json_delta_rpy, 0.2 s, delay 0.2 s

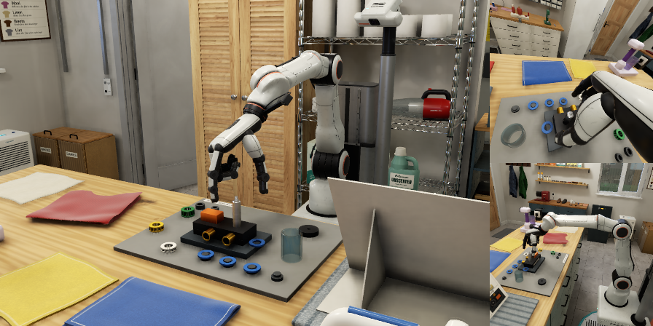R 718 -6 161, 18 23 -95, 79 -61 0, 73, tips 22 2 177, 22 132 179, 9 62 106, -14 58 94, -30 55 85. Base. Camera 1719 571 578, -84 -47 -29, -48 88 -2

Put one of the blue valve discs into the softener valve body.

{"arm": {"position": {"x": 1.3, "y": 7.3, "z": -12.1}, "rotation": {"roll": -7.8, "pitch": 4.5, "yaw": 7.6}, "grip": 0.37, "thumb": {"thumb_x": 0.7, "thumb_y": 3.4, "thumb_z": -0.2}, "index": {"index_x": 0.2, "index_y": -7.2, "index_z": -0.2}}}
